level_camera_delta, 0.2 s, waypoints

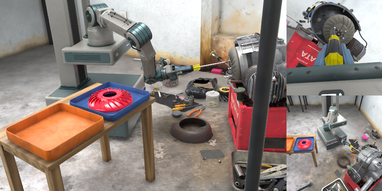R 219 581 1584, 98 -18 -11, -21 -67 -71, 31. Base. Camera 952, -2 42 91, 100 6 0

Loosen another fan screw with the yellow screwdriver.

R501498499476505502490 B500500500
